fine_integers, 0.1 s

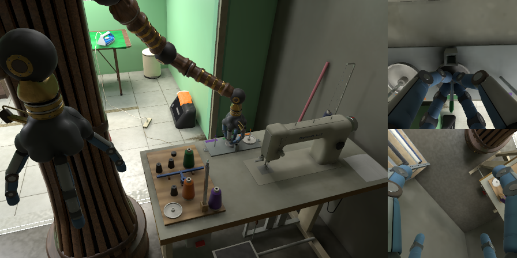R 678 -3 553, 0 0 -100, 0 100 0, 195, tips 0 -110 179, 109 0 179, 0 109 179, -109 0 179. L 179 801 30, 1 1 -100, 56 -83 -1, 9, tips 0 14 179, 15 0 179, 0 -14 179, -15 -1 179. Base. Camera 1165 37 1010, -71 37 -60, 45 89 3
67802,-337,55304,-8,-31401,25,19540,0,-10957,17893,10937,2,17900,0,10938,17899,-10937,2,17900,17913,80146,2979,-29946,-9146,-231,883,0,1404,17934,1466,17,17894,-29,-1440,17950,-1462,-95,17884,0,0,0

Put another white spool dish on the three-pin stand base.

67828,-254,55295,-4,-31407,20,19540,0,-10955,17894,10935,2,17900,0,10935,17901,-10935,2,17900,17897,80136,2780,-29954,-9141,-225,0,-100,254,17234,204,-73,17189,-36,260,16951,-513,-45,17334,1,-10,-2
